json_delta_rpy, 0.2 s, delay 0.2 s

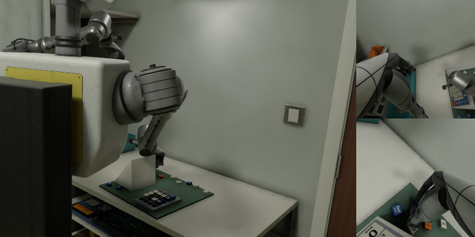R 770 40 30, 0 0 -100, 99 -16 0, 4, tips 17 36 122, 19 66 123, 7 47 71, -11 44 63. L 591 161 493, 0 0 -100, -100 0 0, 104, tips 9 10 133, 25 -112 135, 6 -113 135, -11 -113 131. Base. Camera -667 -537 621, 93 30 -20, 32 -94 7

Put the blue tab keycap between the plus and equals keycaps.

{"right": {"position": {"x": -19.3, "y": -36.3, "z": 15.0}, "rotation": {"roll": -0.1, "pitch": 0.0, "yaw": 3.0}, "grip": 0.00}, "left": {"position": {"x": 0.1, "y": -0.3, "z": 0.0}}}
